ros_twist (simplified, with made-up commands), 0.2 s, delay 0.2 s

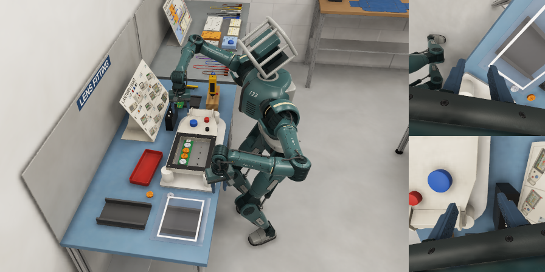R 440 -146 168, 0 1 -100, 98 -20 0, 66. L 399 422 173, 1 -1 -100, 100 -1 1, 38. Base. Camera 684 1334 1364, -18 -71 -68, -97 26 -2

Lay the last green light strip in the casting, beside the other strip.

right_twist: {linear: {x: -0.042, y: -0.226, z: -0.009}, angular: {x: -0.01, y: 0.00, z: -0.16}}
right_gripper: {position: 0.066}
left_twist: {linear: {x: 0.000, y: 0.000, z: 0.000}, angular: {x: 0.00, y: 0.00, z: 0.00}}
left_gripper: {position: 0.038}
cmd_vel: {linear: {x: 0.000, y: 0.000}, angular: {z: 0.00}}
